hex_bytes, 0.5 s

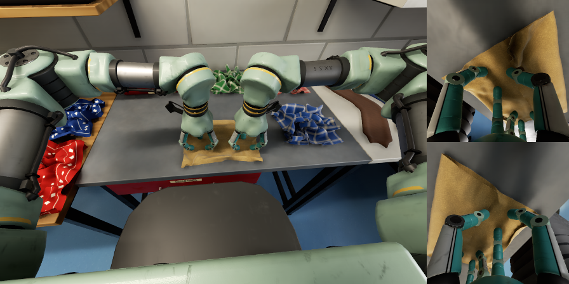R 102 409 320, 0 100 7, 1 7 -100, 38, tips 0 -26 147, 24 14 147, -24 14 147. L -45 410 322, -1 100 7, -2 -7 100, 40, tips 0 26 147, 25 -15 147, -25 -15 147. Base. Head -5 51. Camera 1207, 0 78 62, 100 0 0

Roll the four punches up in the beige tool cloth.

81D89A73178480591EB898007F180180D7FF7F780080080081374D73287F80B6E2B7D8008228007FB80E7FE8148177FE800800800800800
